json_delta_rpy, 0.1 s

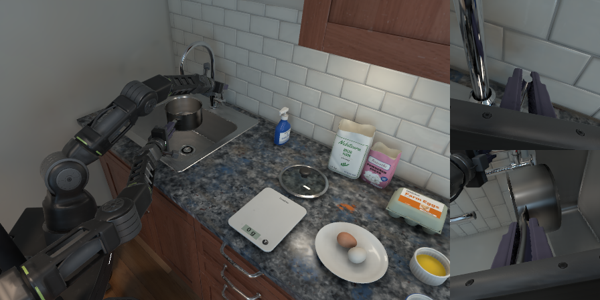R 296 634 995, 23 97 -9, -2 -9 -100, 15. L 525 914 1042, 46 78 -42, 84 -53 -5, 11. Camera 504 -433 1687, 1 79 -61, 100 -2 -1

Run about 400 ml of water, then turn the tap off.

{"right": {"position": {"x": -0.5, "y": -0.1, "z": 0.3}, "grip": 0.00}, "left": {"position": {"x": -6.7, "y": -6.0, "z": -2.8}, "rotation": {"roll": -1.0, "pitch": -1.4, "yaw": 0.9}, "grip": 0.00}}
